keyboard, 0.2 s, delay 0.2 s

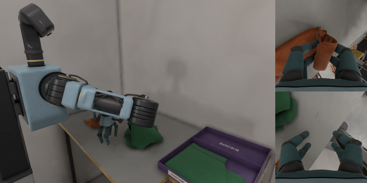R -164 458 738, 0 100 0, -36 0 -93, 59, tips 19 -38 131, 19 37 131, -19 37 131, -19 -37 131. L -303 521 1057, 15 86 -49, 25 -51 -82, 9, tips 19 15 130, 19 -10 128, -19 -11 129, -19 15 130. Base. Camera 574, -1 27 96, 100 3 0

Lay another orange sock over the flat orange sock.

L> a4 w7 k3 q4 l1 x9
